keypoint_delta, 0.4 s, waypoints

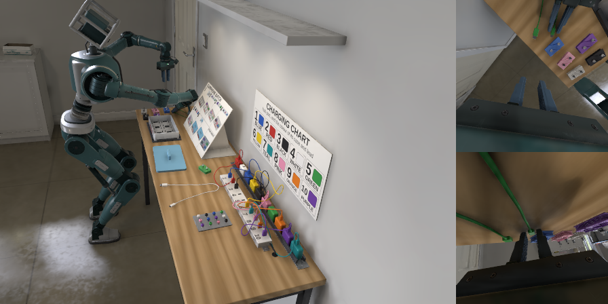R -290 893 2113, -58 69 43, -60 0 -80, 19. L -362 726 2233, 0 100 0, -64 0 -76, 26. Base. Camera 910, 3 49 87, 100 -6 0

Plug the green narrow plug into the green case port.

R500504500500501500500501500 B500500500
